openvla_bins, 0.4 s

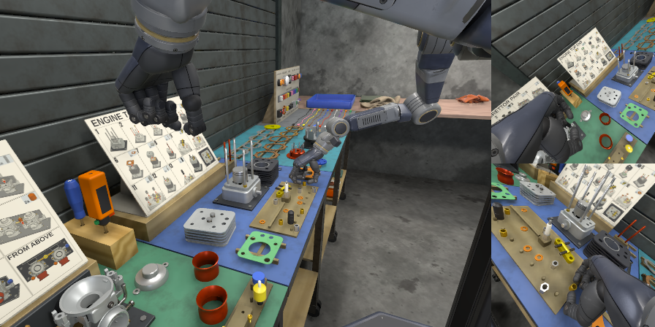R 214 79 1007, 3 98 21, -100 1 8, 9, tips 17 30 107, 18 64 108, 7 43 75, -10 40 66, -21 39 60. L -84 -38 377, 16 86 49, 72 24 -66, 8, tips 17 -31 106, 18 -63 107, 7 -44 74, -10 -40 66, -22 -39 59. Base. Camera 457, -4 -93 -37

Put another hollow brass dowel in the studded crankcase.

127 128 129 128 128 128 6 128 132 128 128 124 128 128 128 128 128 128 128 128 128 128 128 128 128 128 128 128 19 128 128 128 128 128 128 128 128 128 128 128 128 128 128 128 128 128 128
